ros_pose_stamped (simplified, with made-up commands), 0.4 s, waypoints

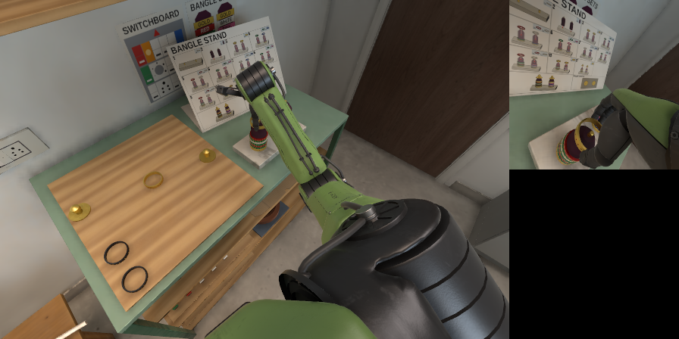R 547 -387 145, 1 -1 -100, 62 -79 1, 54, tips 15 12 124, 21 81 125, 4 81 125, -12 75 122. Base. Head -37 53. Camera 110 -44 626, 48 -36 -80, -60 -80 0
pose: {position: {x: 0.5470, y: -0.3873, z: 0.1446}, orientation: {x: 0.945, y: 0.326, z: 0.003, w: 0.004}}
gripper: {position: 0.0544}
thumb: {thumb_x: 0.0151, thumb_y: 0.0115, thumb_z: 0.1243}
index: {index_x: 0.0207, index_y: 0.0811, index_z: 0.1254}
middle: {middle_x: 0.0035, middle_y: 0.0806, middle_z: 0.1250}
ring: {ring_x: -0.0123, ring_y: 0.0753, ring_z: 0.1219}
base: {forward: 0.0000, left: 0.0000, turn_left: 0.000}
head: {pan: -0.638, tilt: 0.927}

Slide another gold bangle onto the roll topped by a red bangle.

pose: {position: {x: 0.5481, y: -0.3860, z: 0.1364}, orientation: {x: 0.944, y: 0.330, z: 0.003, w: 0.004}}
gripper: {position: 0.0392}
thumb: {thumb_x: 0.0151, thumb_y: 0.0216, thumb_z: 0.1242}
index: {index_x: 0.0203, index_y: 0.0740, index_z: 0.1248}
middle: {middle_x: 0.0038, middle_y: 0.0770, middle_z: 0.1240}
ring: {ring_x: -0.0123, ring_y: 0.0751, ring_z: 0.1219}
